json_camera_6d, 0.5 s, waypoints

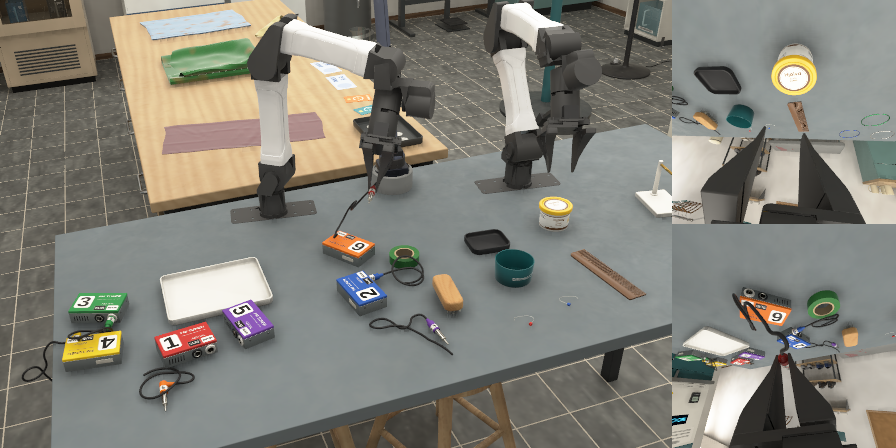R 77 -77 1473, -18 98 -11, 98 17 -9, 11. L 470 -120 1499, 0 100 -3, 100 0 -7, 45. Camera 831, -4 -86 -51
{"right": {"position": [0.077, -0.077, 1.473], "rotation": [0.073, 0.121, 0.990, 0.981, 0.168, -0.093], "gripper": 0.011}, "left": {"position": [0.470, -0.120, 1.499], "rotation": [0.072, 0.028, 0.997, 0.997, -0.004, -0.072], "gripper": 0.045}}

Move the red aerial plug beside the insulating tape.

{"right": {"position": [0.146, -0.066, 1.578], "rotation": [0.084, 0.109, 0.991, 0.977, 0.185, -0.103], "gripper": 0.001}, "left": {"position": [0.470, -0.120, 1.499], "rotation": [0.071, 0.028, 0.997, 0.997, -0.005, -0.071], "gripper": 0.045}}
